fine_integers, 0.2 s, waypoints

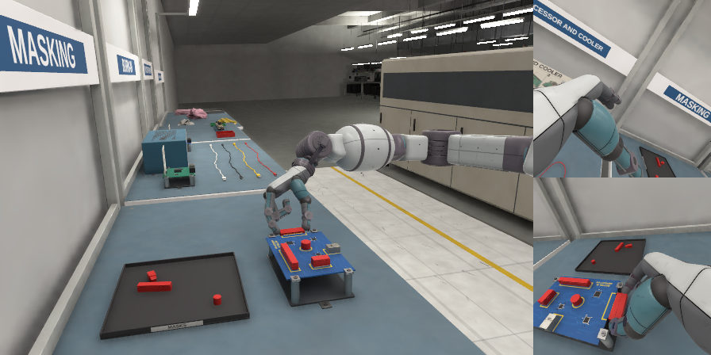R 586 -630 68, 16 63 -76, 96 -28 -3, 34, tips 22 21 153, 21 96 155, 9 56 79. L 713 39 357, 18 -92 -34, -96 -10 -26, 119, tips 21 14 152, 30 -130 154, 6 -130 154. Base. Camera 1048 144 434, -44 -86 -26, -88 47 -3
58556,-62980,6761,-20881,-15509,-7443,3444,2227,2110,15326,2111,9629,15468,893,5558,7860,71326,3895,35709,14760,-15993,13006,11900,2138,1350,15194,2993,-12958,15361,578,-13008,15449,0,0,0

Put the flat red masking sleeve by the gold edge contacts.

58612,-62963,6770,-20877,-15499,-7439,1971,2306,2622,15284,2142,9091,15447,896,5477,7915,71316,3903,35713,14760,-15994,13007,11900,2135,1348,15195,2993,-12955,15362,578,-13005,15450,0,0,0
